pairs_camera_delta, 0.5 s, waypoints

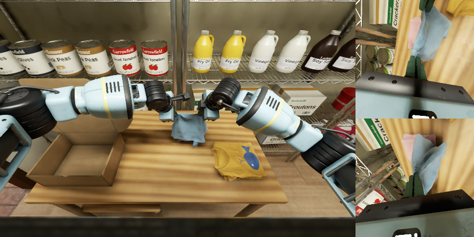R 106 -24 623, -21 27 94, -1 96 -28, 2. L -15 -20 625, 26 26 93, -1 96 -26, 3. Base. Head 0 44. Camera 1439, 0 -72 -69

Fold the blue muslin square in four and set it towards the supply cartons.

R: position x=+2 y=+2 z=-3 rotation rx=-1.4 ry=-2.6 rz=-3.2 grip=-1 | L: position x=+3 y=+9 z=-10 rotation rx=-1.7 ry=-2.4 rz=-3.0 grip=+2 | head pan=+0.0 tilt=-0.1
